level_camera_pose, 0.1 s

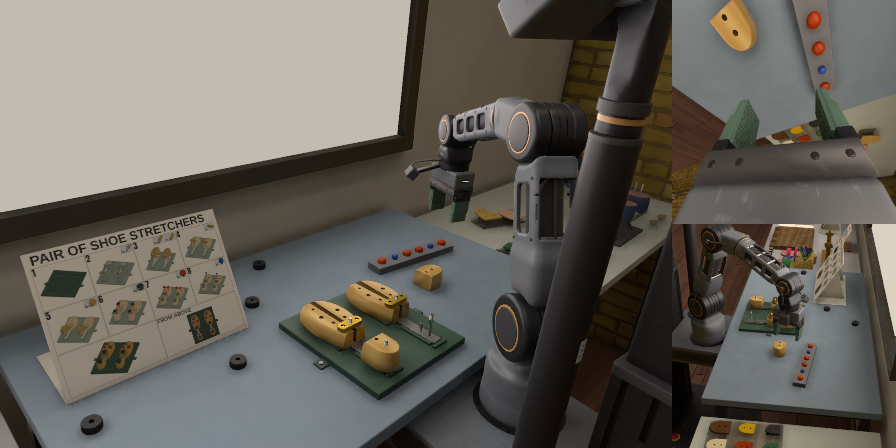R 284 448 1155, 0 100 -1, -42 0 91, 71. Base. Camera 600, 2 40 92, 100 -5 0
R571612539500600499458500591071 B500500500

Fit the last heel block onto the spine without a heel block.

R574615543500600500450500587071
